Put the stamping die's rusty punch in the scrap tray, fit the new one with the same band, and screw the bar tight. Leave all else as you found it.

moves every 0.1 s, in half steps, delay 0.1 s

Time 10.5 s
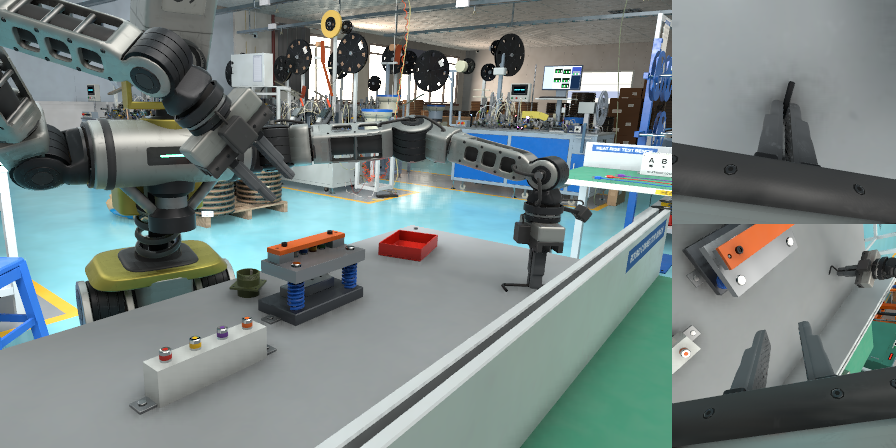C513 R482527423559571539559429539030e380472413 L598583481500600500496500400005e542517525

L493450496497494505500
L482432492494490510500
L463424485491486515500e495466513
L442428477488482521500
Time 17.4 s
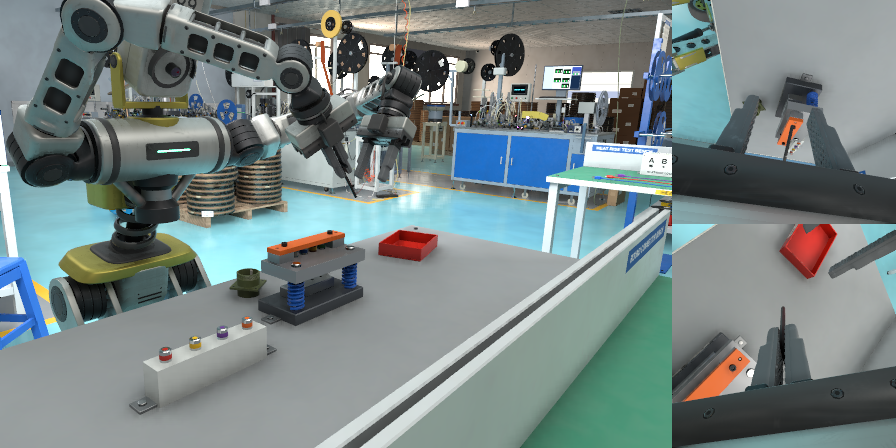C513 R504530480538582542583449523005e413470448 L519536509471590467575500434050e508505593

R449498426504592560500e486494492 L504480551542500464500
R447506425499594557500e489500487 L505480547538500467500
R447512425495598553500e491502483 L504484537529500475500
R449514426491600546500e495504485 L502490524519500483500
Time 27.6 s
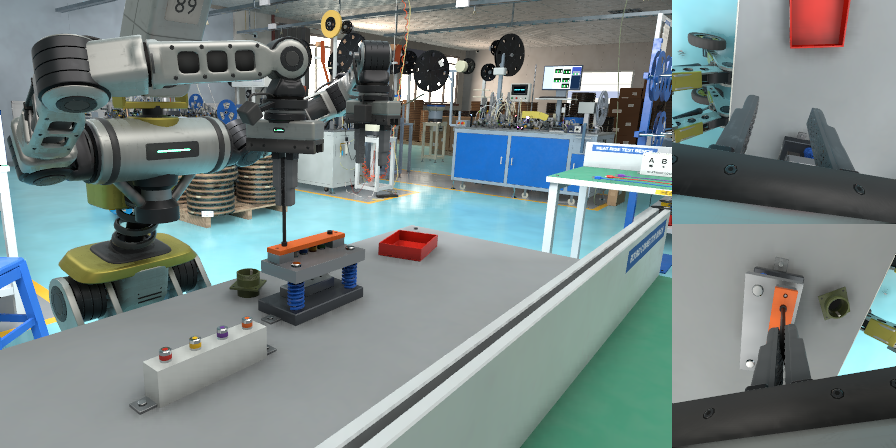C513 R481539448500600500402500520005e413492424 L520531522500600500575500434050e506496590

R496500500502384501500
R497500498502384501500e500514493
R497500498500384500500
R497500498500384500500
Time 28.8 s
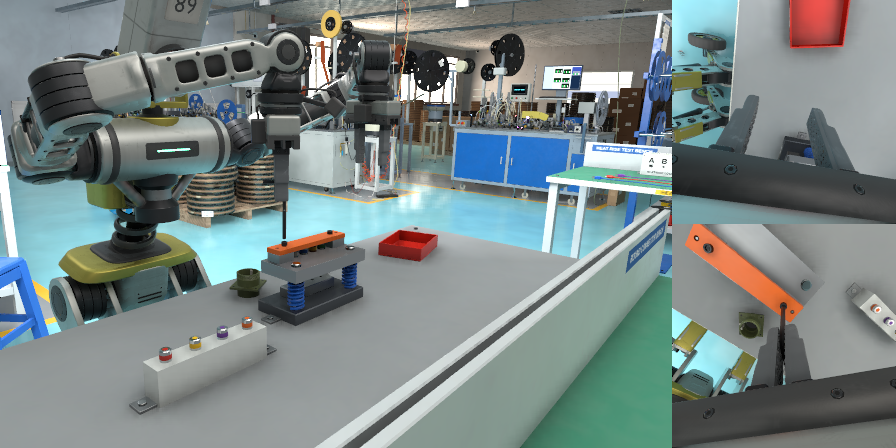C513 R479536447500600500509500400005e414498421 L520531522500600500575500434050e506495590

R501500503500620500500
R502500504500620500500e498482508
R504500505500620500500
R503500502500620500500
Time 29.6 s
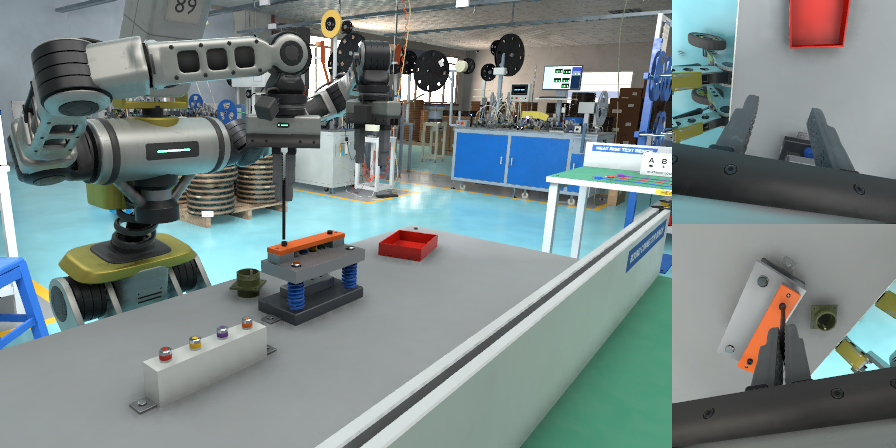C513 R481537448500600500400499509005e413492424 L520531522500600500575500434050e506496590

R504500498500622500500
R502500497500622500500e496478511
R502500497500620500500
R502500497500620500500
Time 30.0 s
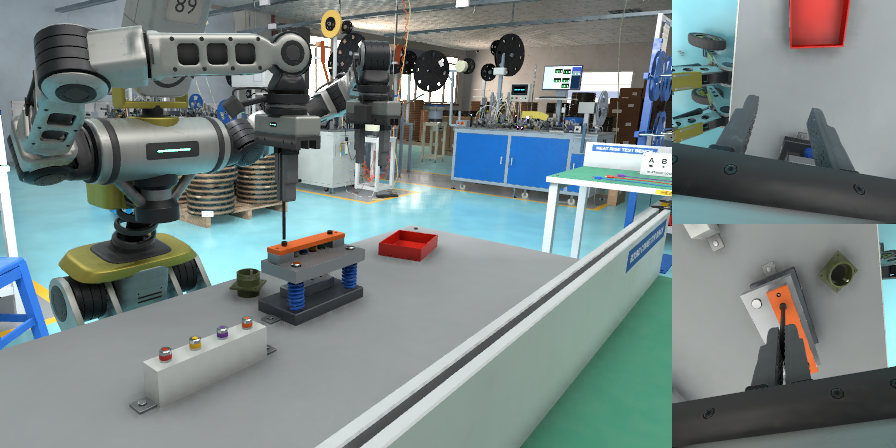C513 R481537447500600500444500583005e413488426 L520531522500600500575500434050e506496590

R500502496500620500500
R500500496500620500500e493474517
R498500496500622500500
R498500496498622499500
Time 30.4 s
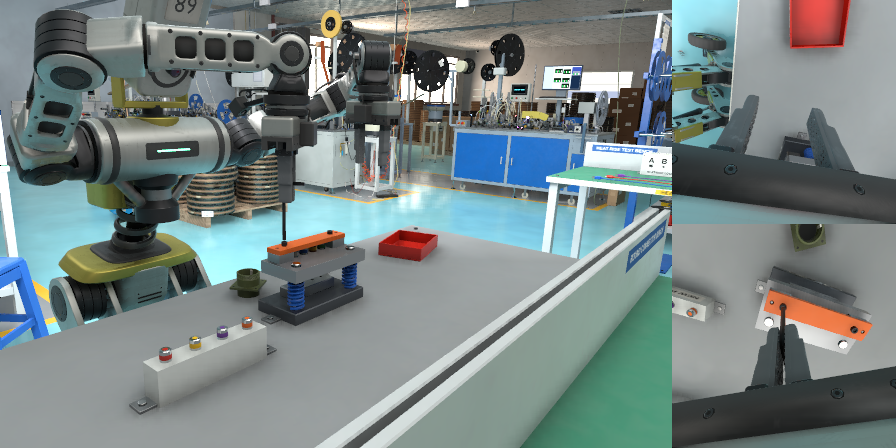C513 R481537447500600500528500596005e412483429 L520531522500600500575500434050e506496590

R498500496500620500500
R497500498500620500500
R497500498500622500500
R496500500499620502500e495472527
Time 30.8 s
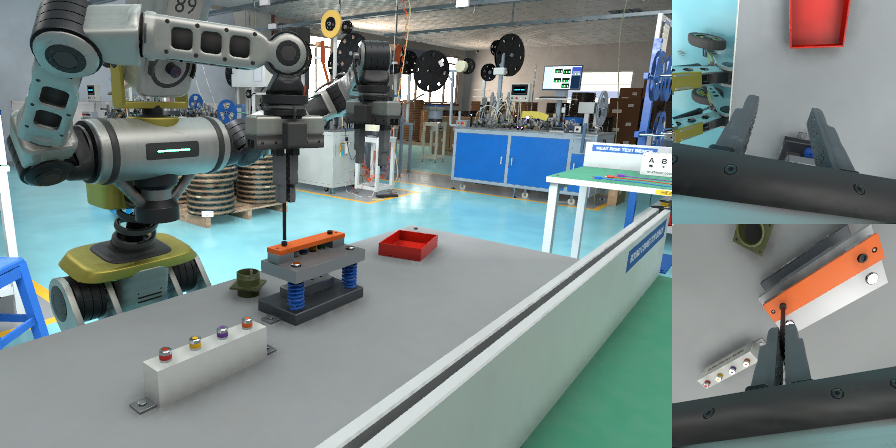C513 R481537446500600500587500549005e410478432 L520531522500600500575500434050e506496590

R496500500500612500500
R497500501500572500500
R497500501500528500500
R500500500
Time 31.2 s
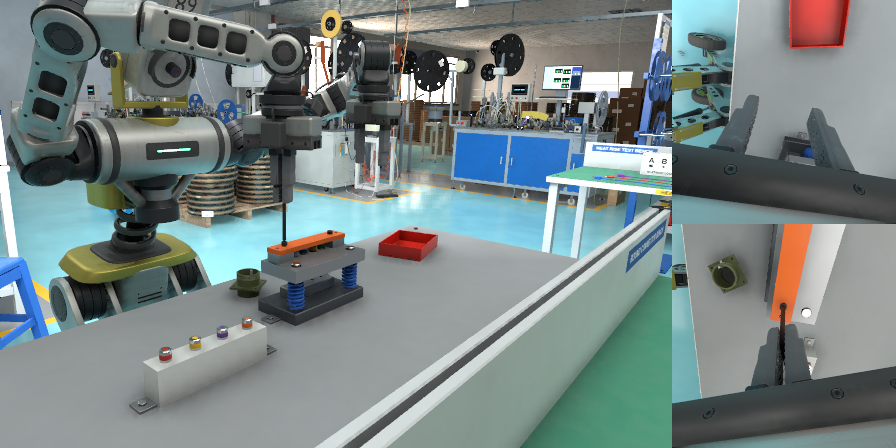C513 R480537446500600500594500466005e409473437 L520531522500600500575500434050e506496590

hold
hold
R500502500
R500504500
R500508500
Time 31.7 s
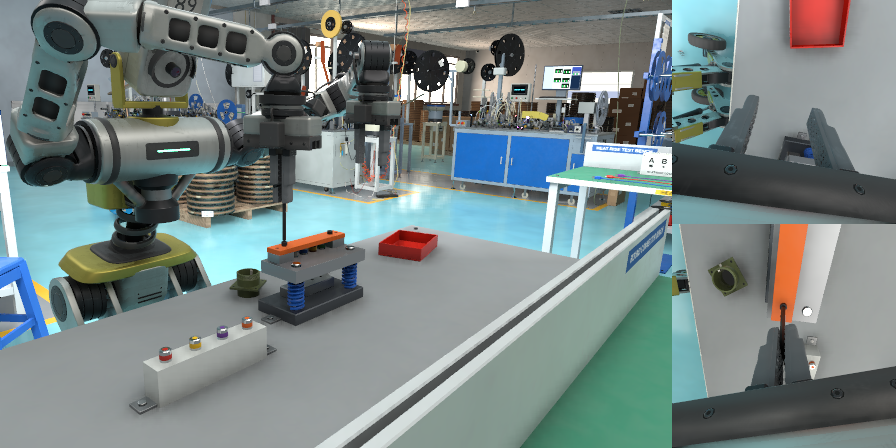C513 R480537446500600500593500464005e409473437 L520531522500600500575500434050e506496590

R500510500
hold
hold
R503502499500452500500
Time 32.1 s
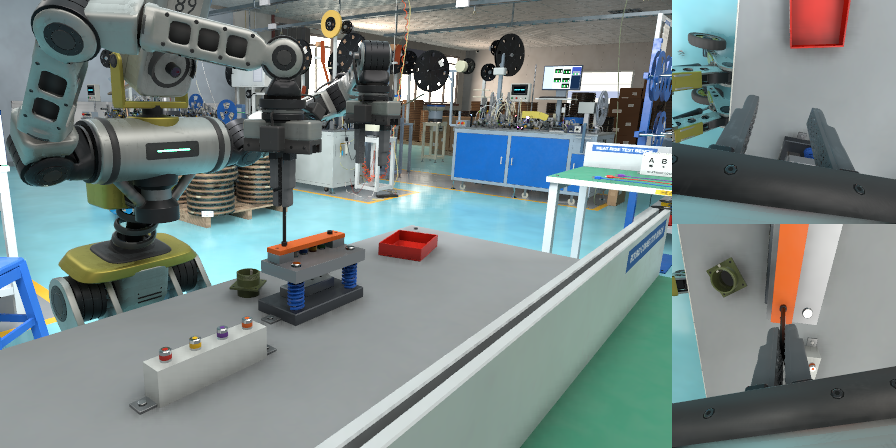C513 R480539446500600500593500464005e409474436 L520531522500600500575500434050e506496590

R504502500500402500500
R504502500502380501500
R504502500502378501500e505526480
R503502502500378500500
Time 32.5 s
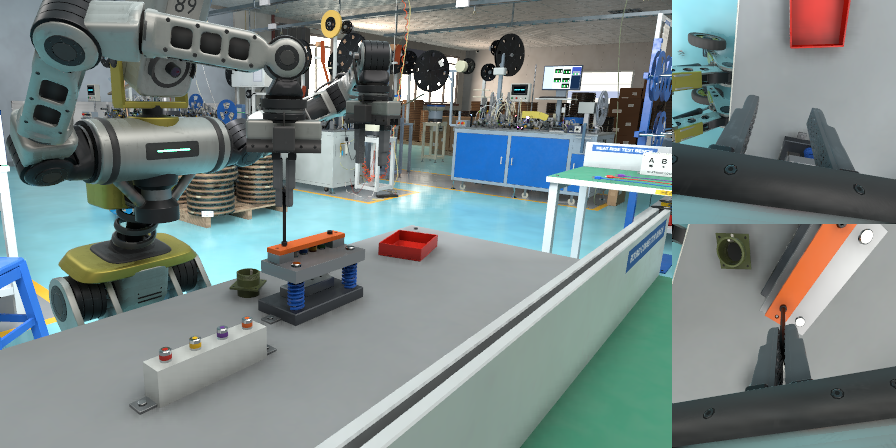C513 R481539446500600500598500519005e410478433 L520531522500600500575500434050e506496590

R502502504500378500500
R502502504500378500500
R502502504502378501500
R501502505502378501500e506522485
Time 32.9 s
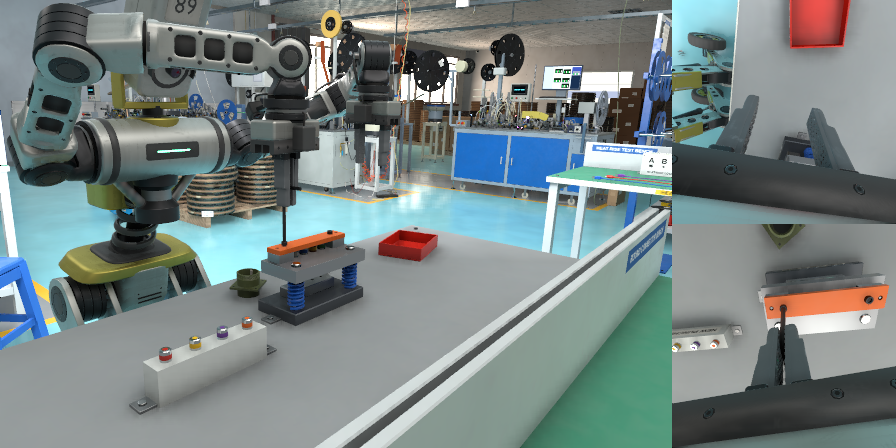C513 R481539446500600499547501588005e411483429 L520531522500600500575500434050e506496590

R500502504502378501500
R500502504500378500500
R498502503500378500500
R498502503502378501500
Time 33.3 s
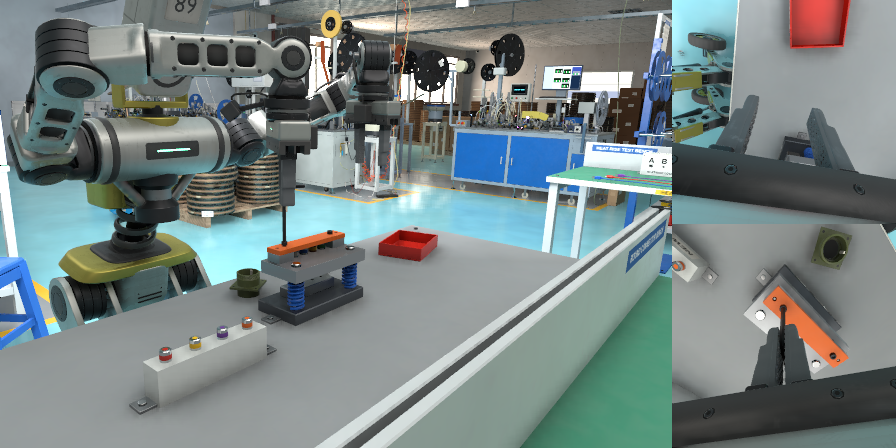C513 R482538447500600500471500596005e413487426 L520531522500600500575500434050e506495590

R496500502502380501500e501518491
R496500502502380501500
R495500501503378499500
R496500500502378501500
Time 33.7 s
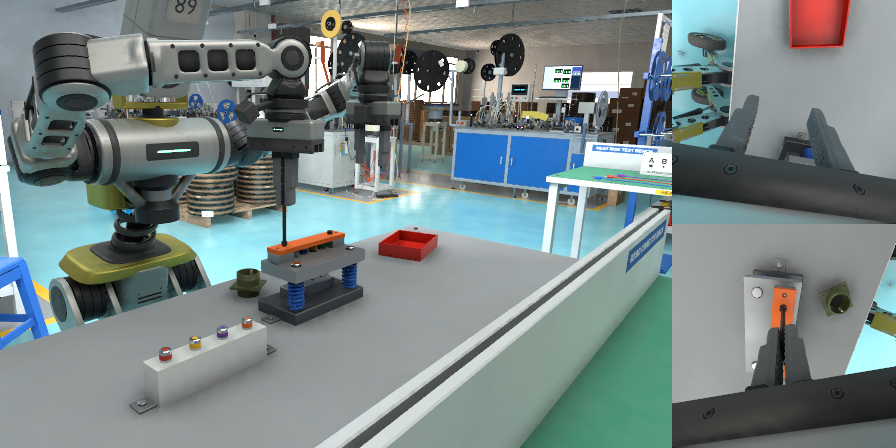C513 R481538448500600500404500528005e413492424 L520531522500600500575500434050e506496590

R496500500500380500500e501514491
R497500498500380500500
R497500498500378500500
R498500496502378501500
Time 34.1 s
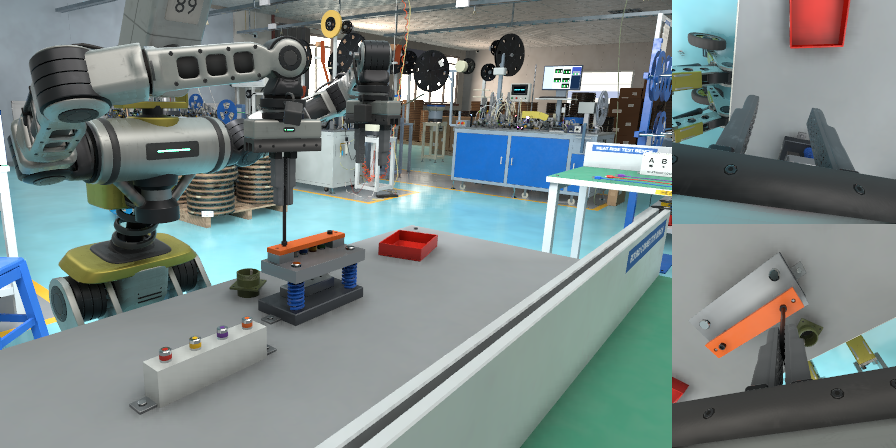C513 R480538448500600500418500443005e414495422 L520531522500600500575500434050e506496590

R498500496502380501500
R499500497500380500500e500512496
R499500497500386500500
R501492498500428500500
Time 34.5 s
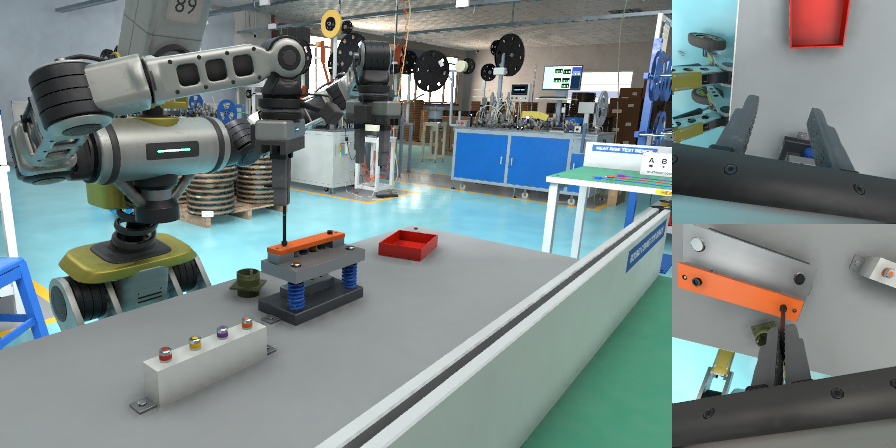C513 R479538447500600500492500400005e414499421 L520531522500600500575500434050e506496590

R500484500500480500500
R499484502500544500500
R500494504500594500500
R502502504500616500500e494482506
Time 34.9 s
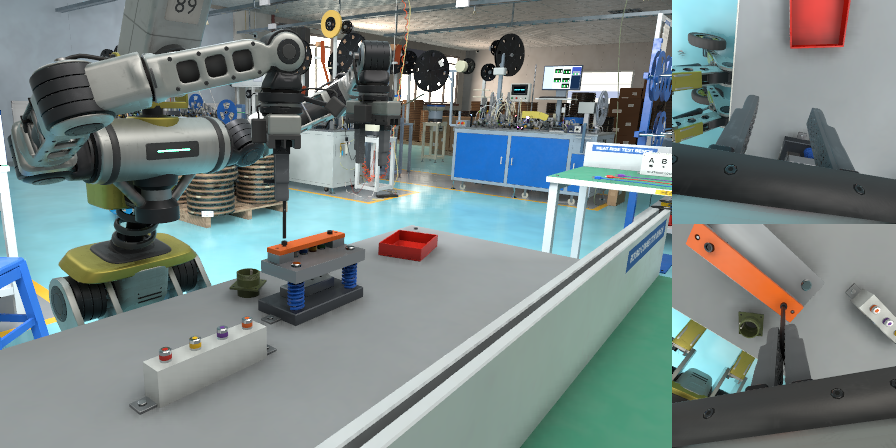C513 R479536447500600500510500401005e414499421 L520531522500600500575500434050e506496590

R502502504500620500500
R502500504500620500500
R502500504500620500500
R503500502500622500500
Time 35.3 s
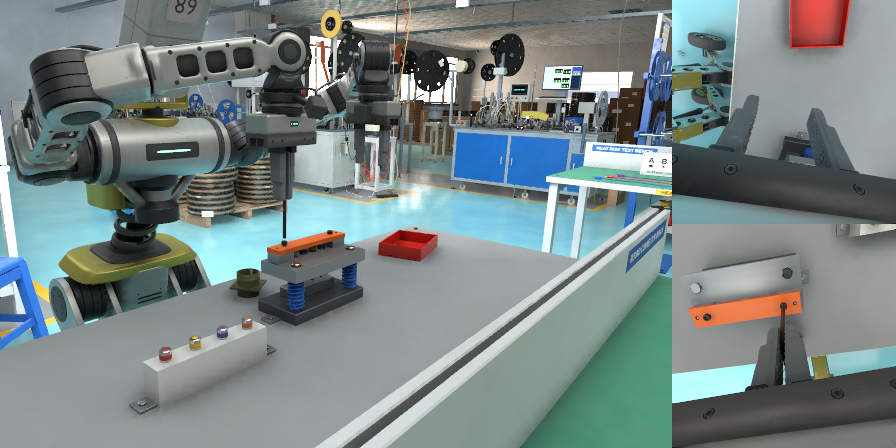C513 R480536448500600500431500427005e414495422 L520531522500600500575500434050e506496590

R503500502500622500500e497478510
R504500500500620500500
R504500500500620500500
R504502498500622500500
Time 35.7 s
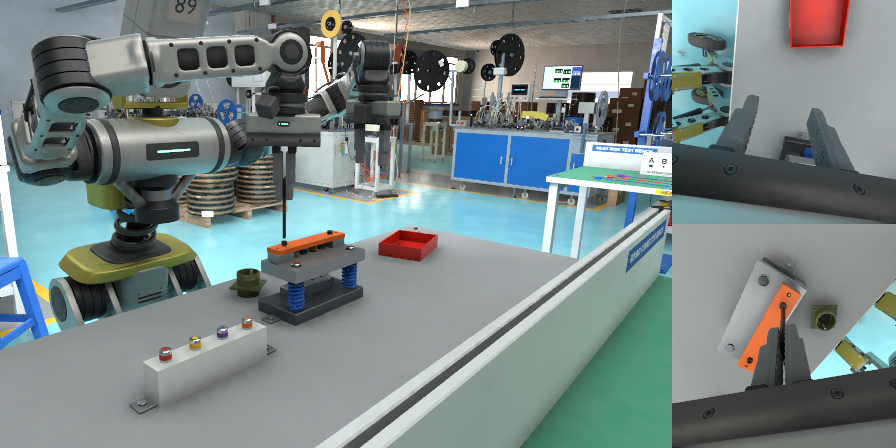C513 R480536448500600500400500496005e413491424 L520531522500600500575500434050e506496590

R504500498500622500500e496478511
R504500498500620500500
R502500497498620499500
R500502496500620500500
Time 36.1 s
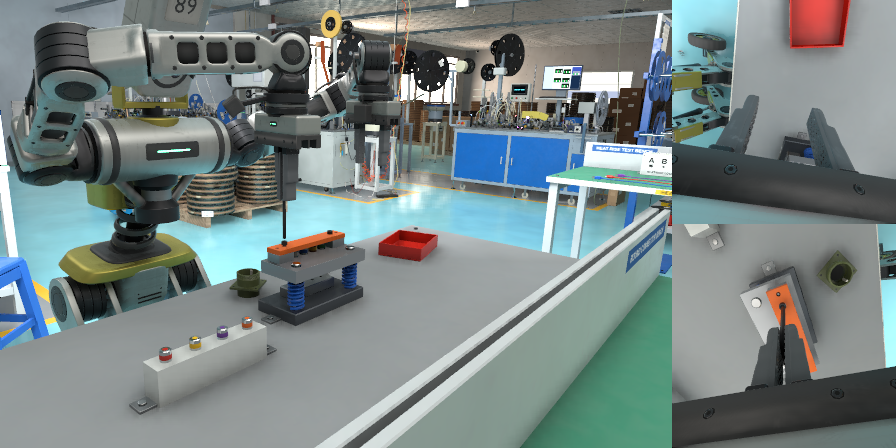C513 R481536448500600500443500582005e413487426 L520531522500600500575500434050e506496590

R500500496500620500500
R500500496500622500500e494474518
R500500496500622500500
R498500496500620500500
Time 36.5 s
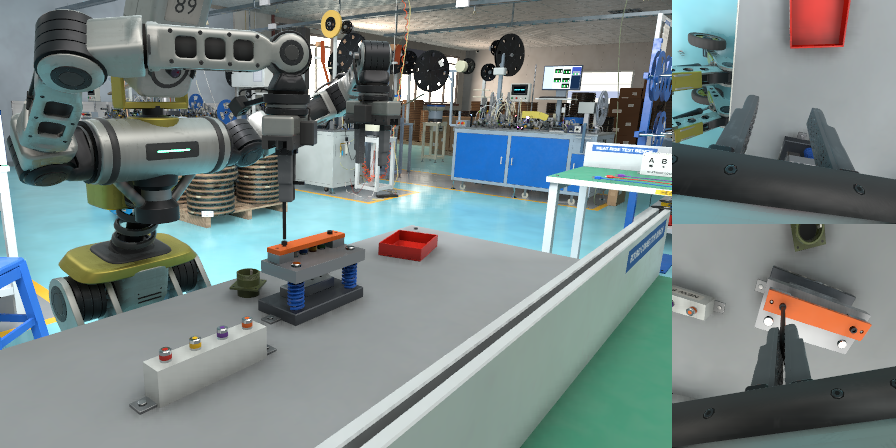C513 R482537447500600500527500596005e412483429 L520531522500600500575500434050e506496590

R497500498500620500500
R497500498500622500500
R497500498500622500500e495472525
R496502500499620502500
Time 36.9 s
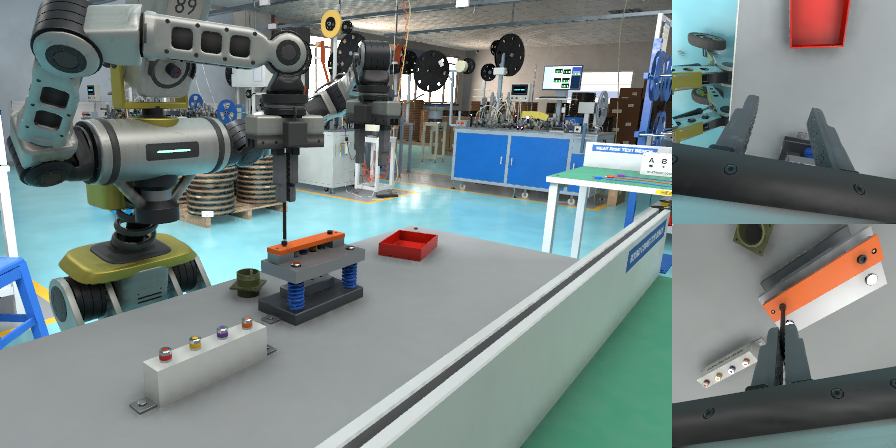C513 R481537446500600500592500540005e410478432 L520531522500600500575500434050e506496590

R495500501500612500500
R497500501500572500500
hold
hold
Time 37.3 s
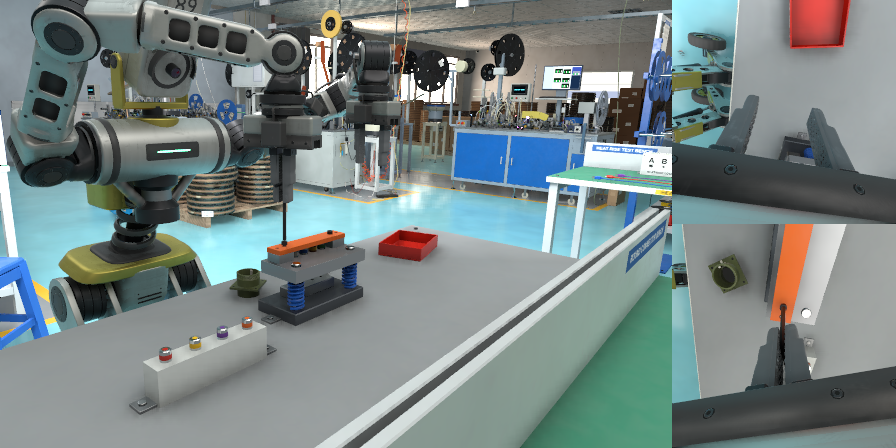C513 R480537446500600500594500467005e409473437 L520531522500600500575500434050e506496590

R500500500500500500500
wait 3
R498502499
R498508499
R500510500
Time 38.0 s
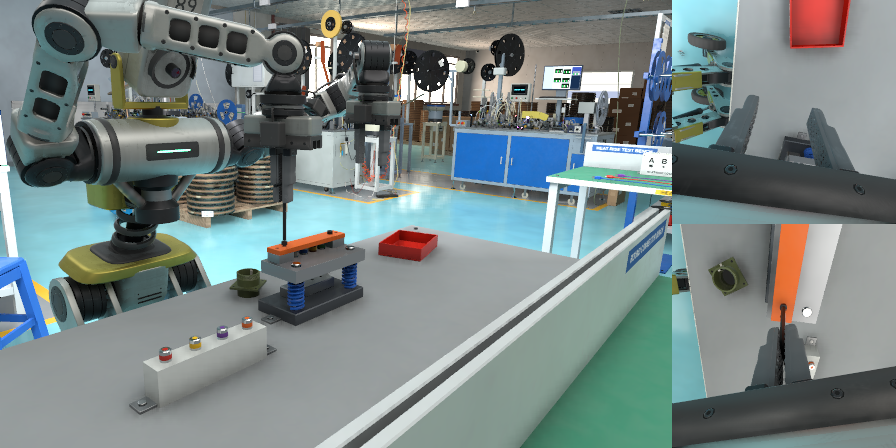C513 R480537446500600500594500465005e409473437 L520531522500600500575500434050e506496590

hold
R500504500
hold
hold
R503502499500452500500
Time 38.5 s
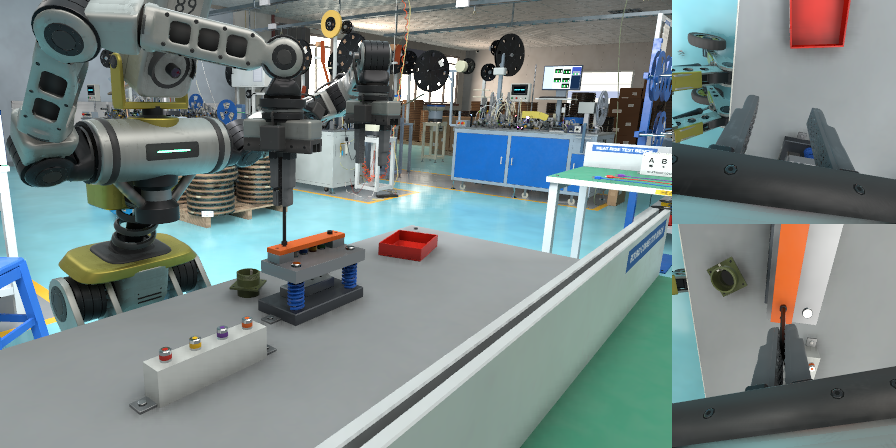C513 R480538446500600500594500465005e409474437 L520531522500600500575500434050e506496590

R503500499500402500500
R504500500502380501500
R504500500502380501500e508524479
R503500502500380500500
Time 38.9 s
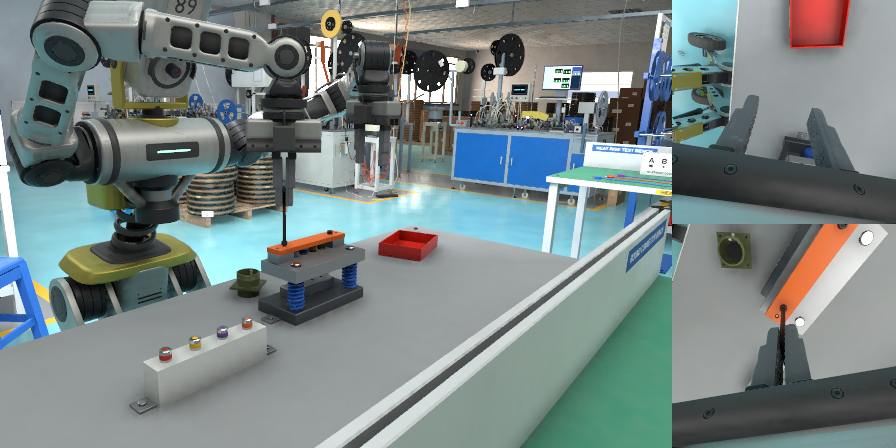C513 R481538446500600500598500521005e410478433 L520531522500600500575500434050e506496590

R502500504501380498500
R502500504501378498500
R502500504502378501500
R501500505500380500500e506520490
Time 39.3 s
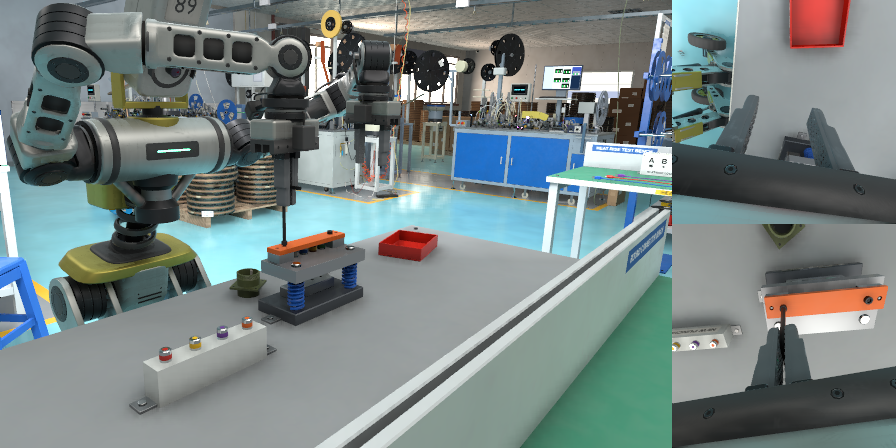C513 R481538446500600500546500589005e411483429 L520531522500600500575500434050e506496590

R500500504500380500500
R500500504500380500500
R498500503502380501500
R498500503503380499500e503518488
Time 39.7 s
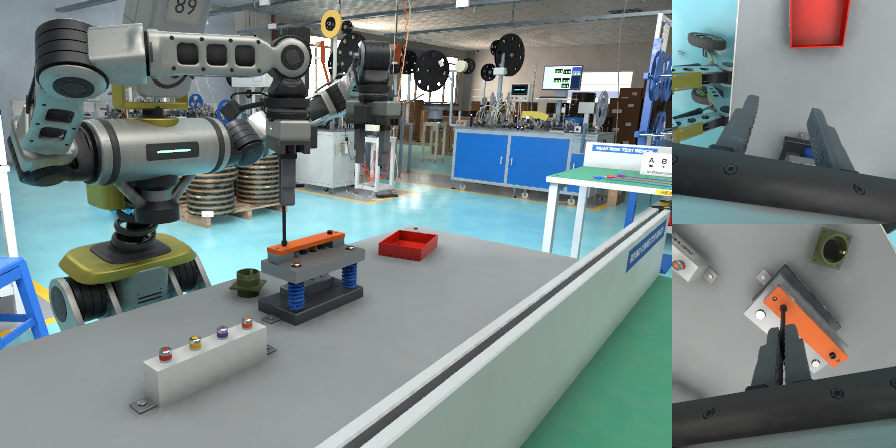C513 R482538447500600500471500596005e413487426 L520531522500600500575500434050e506496590

R496500502501378498500
R496500502500378500500
R496500502500380500500
R495500501500380500500
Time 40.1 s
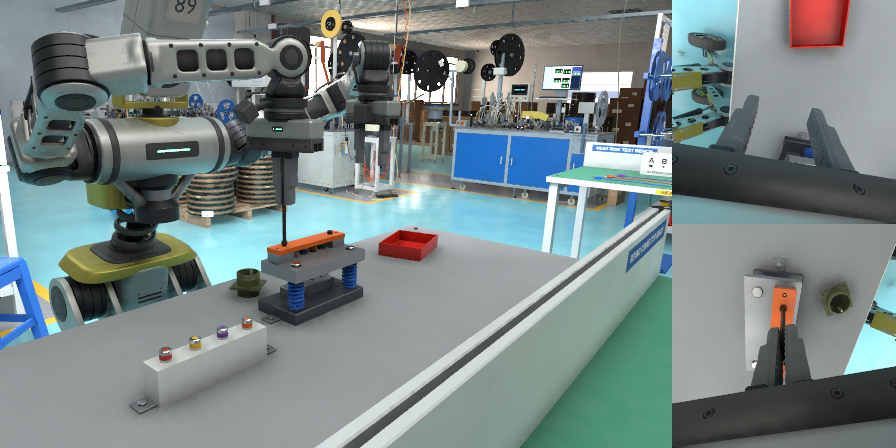C513 R481538448500600500404500527005e413492424 L520531522500600500575500434050e506496590

R496500500500378500500e500514493
R497500498502378501500
R497500498502380501500
R497500498500380500500
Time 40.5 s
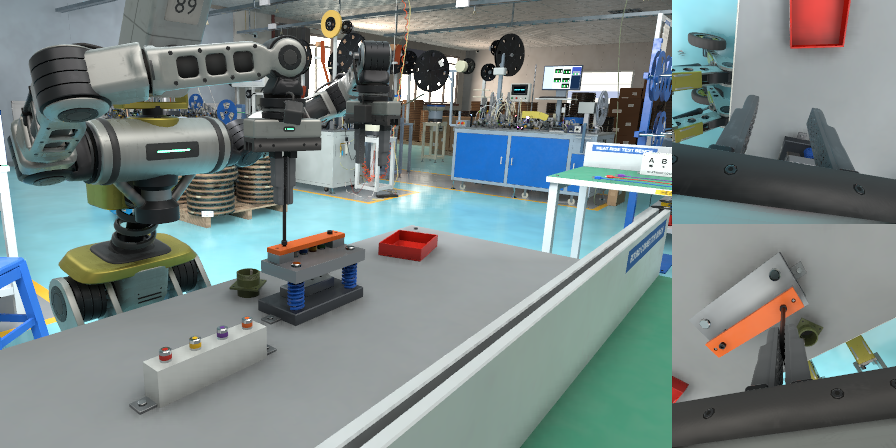C513 R480538448500600500418500443005e414495422 L520531522500600500575500434050e506496590

R498500496500380500500
R498500496502378501500e500510496
R500498496502386501500
R499492497500428500500
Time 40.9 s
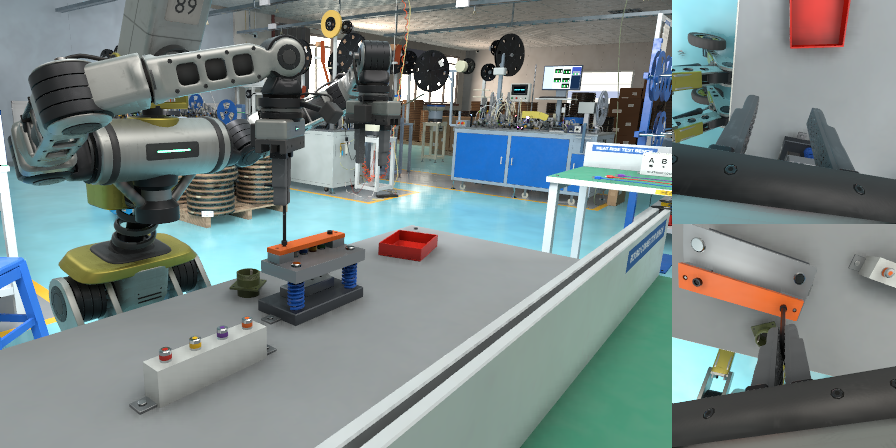C513 R479538447500600500492500400005e414499421 L520531522500600500575500434050e506496590

R500484500500482500500
R499484502500544500500
R500494504500592500500
R501502505500616500500
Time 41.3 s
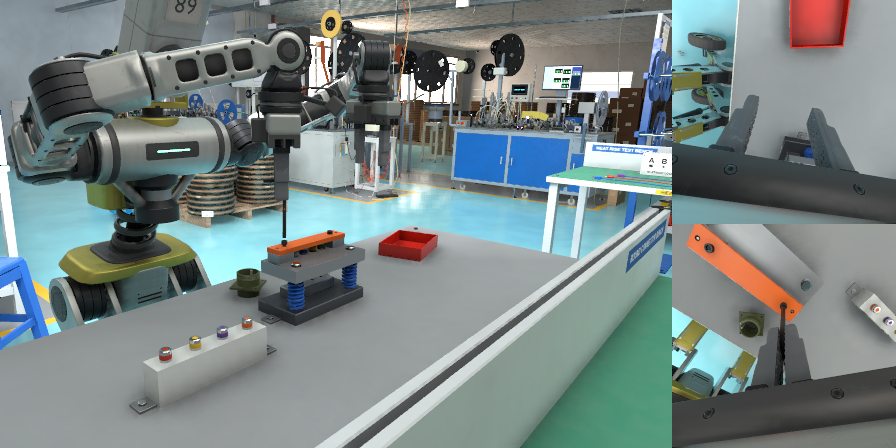C513 R479536447500600501510501400005e414498421 L520531522500600500575500434050e506496590

R501502505499620502500
R502500504500620500500e498478508
R503500502500620500500
R503500502500622500500
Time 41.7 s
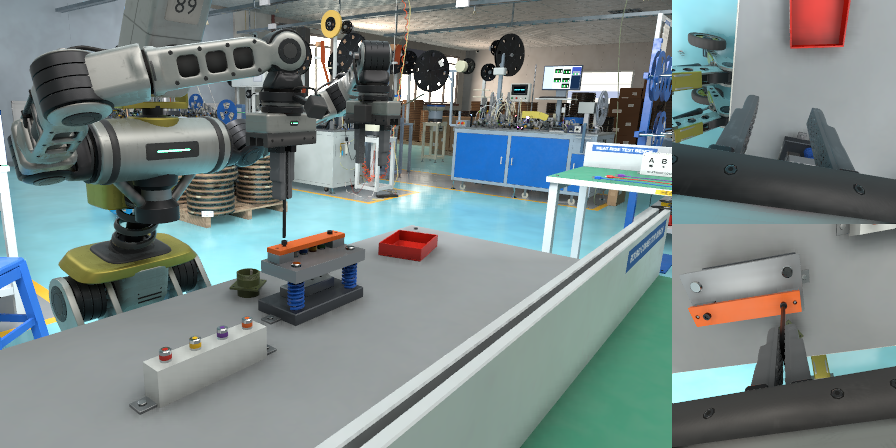C513 R480536448500600500431500428005e414495422 L520531522500600500575500434050e506496590

R503502502500622500500
R504500500500620500500
R504500500500620500500e497478512
R505500499500622500500
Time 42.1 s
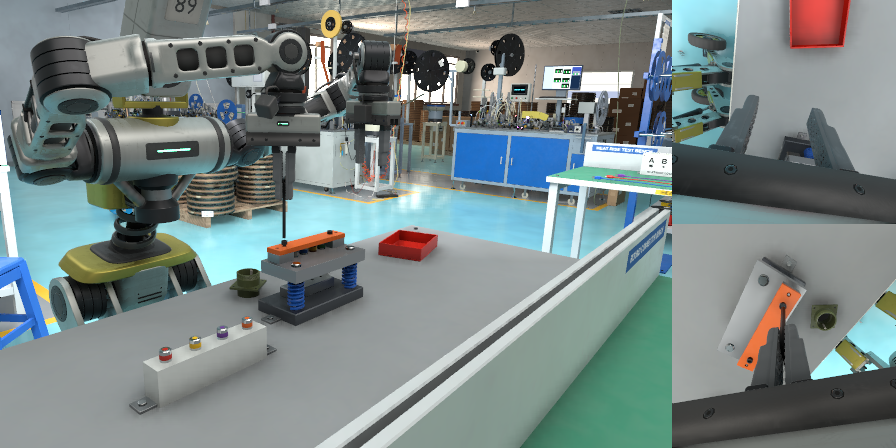C513 R480536448500600500400500497005e413492424 L520531522500600500575500434050e506496590

R504500498500622500500
R502500497500620500500
R502500497500620500500e496476514
R502500497500620500500
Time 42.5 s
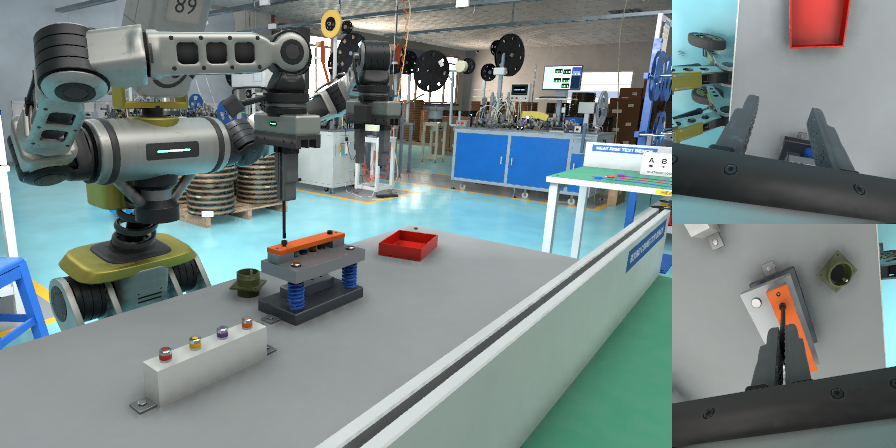C513 R481536448500600501443500582005e413488426 L520531522500600500575500434050e506496590

R500500496500622500500
R500502496500622500500
R499500495499620502500
R498500496499620502500e493474519
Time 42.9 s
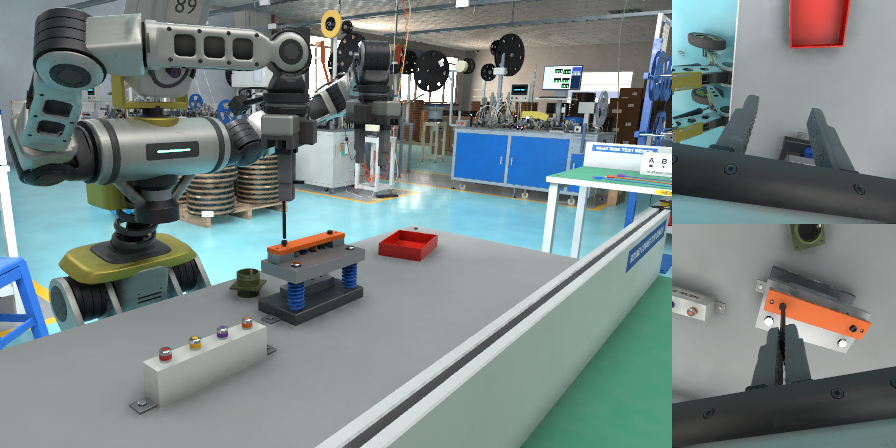C513 R482536447500600500528500596005e411483429 L520531522500600500575500434050e506496590

R498500496500622500500
R497500498500622500500
R496500500500620500500
R496500500500620500500e494472526
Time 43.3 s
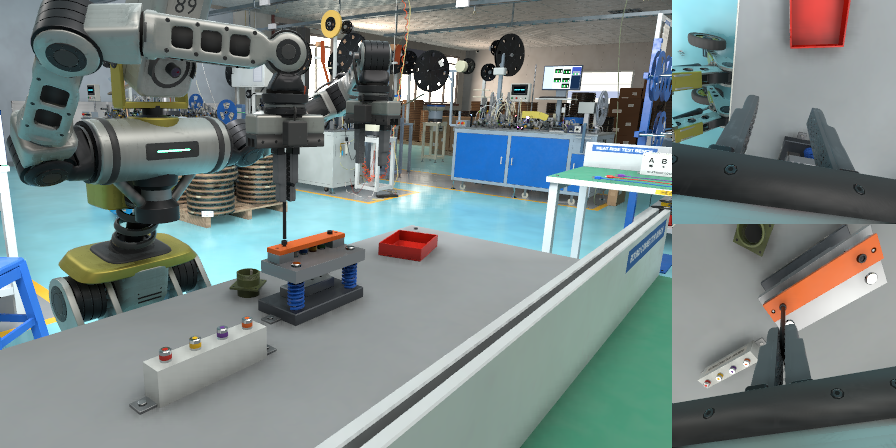C513 R481537446500600500592500539005e410478433 L520531522500600500575500434050e506496590

R496500500500612500500
R497500501500572500500
hold
R500500500500504500500
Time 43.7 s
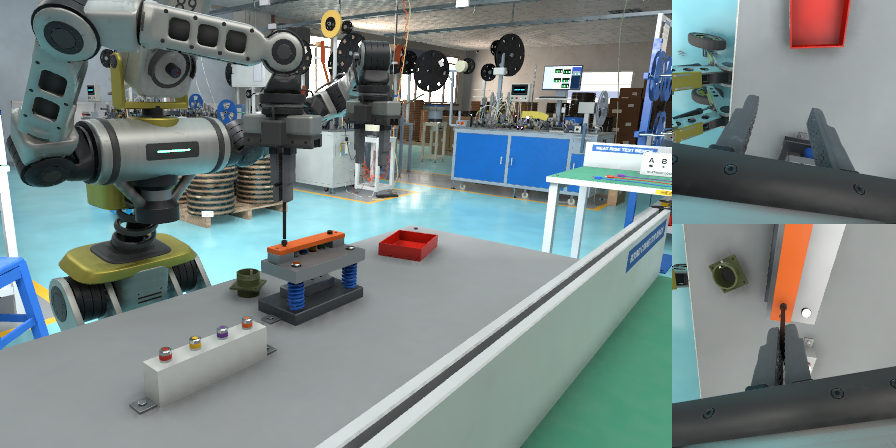C513 R480537446500600500595500470005e409473437 L520531522500600500575500434050e506496590

hold
hold
R500502500
R501504498
R499508497
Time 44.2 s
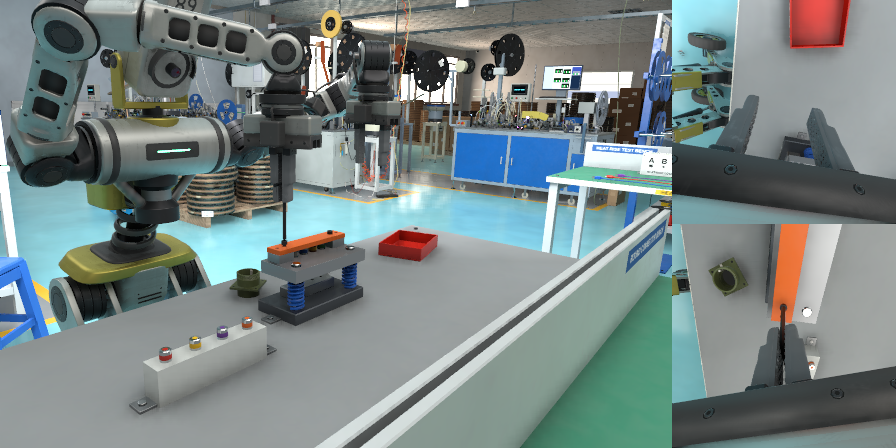C513 R480537446500600500594500465005e409473437 L520531522500600500575500434050e506496590

R498508499
R500506500
hold
hold
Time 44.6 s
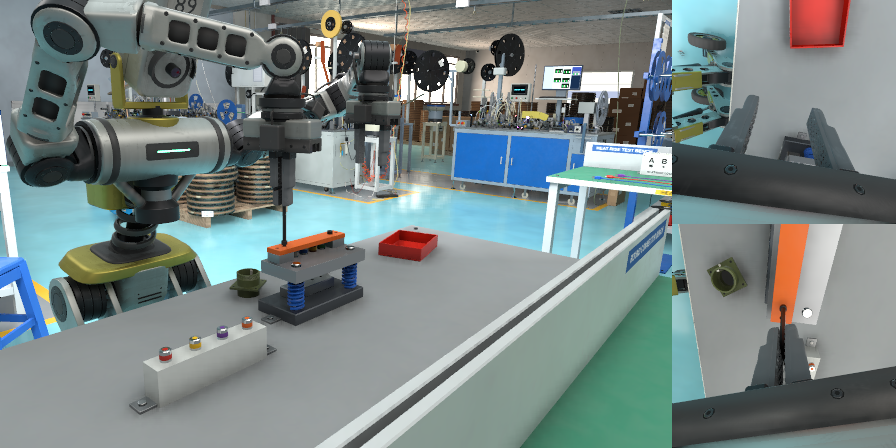C513 R480538446500600500594500465005e409473437 L520531522500600500575500434050e506496590

R502502501500452500500
R503500499500402500500
R504500500500380500500
R504500500500380500500
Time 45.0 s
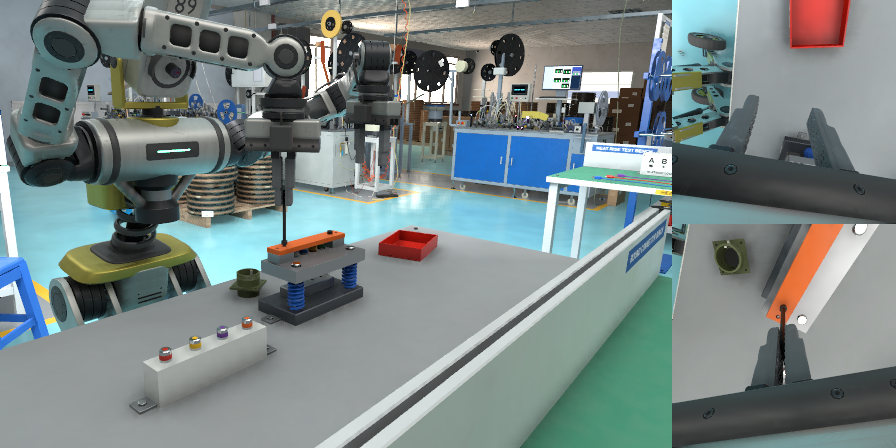C513 R480538446500600500600500499005e410476435 L520531522500600500575500434050e506496590

R503500502500380500500e507522481
R503500502500380500500
R502500504500380500500
R502500504502380501500
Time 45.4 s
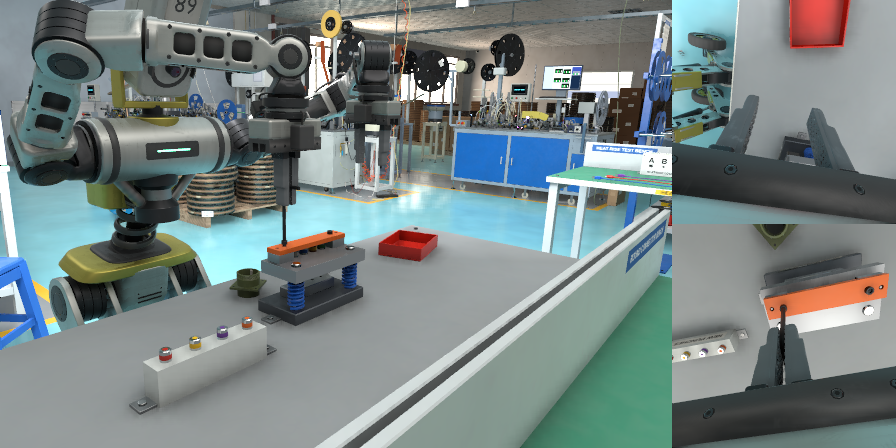C513 R481538446500600499556500583005e411481430 L520531522500600500575500434050e506495590

R501500503502378501500e505522487
R500500504501378498500
R500500504501380498500
R498500503500380500500
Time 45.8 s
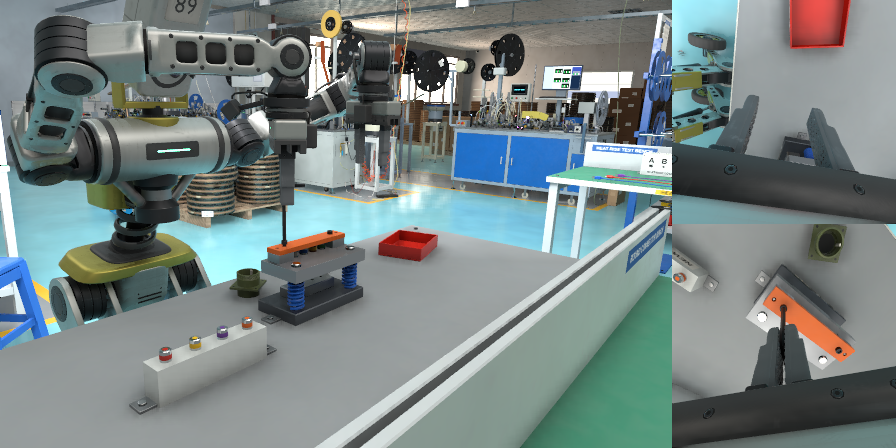C513 R482538447500600500471500596005e412486427 L520531522500600500575500434050e506496590

R498500503500380500500
R496500502500378500500e502516492
R496500502500378500500
R495500501500380500500
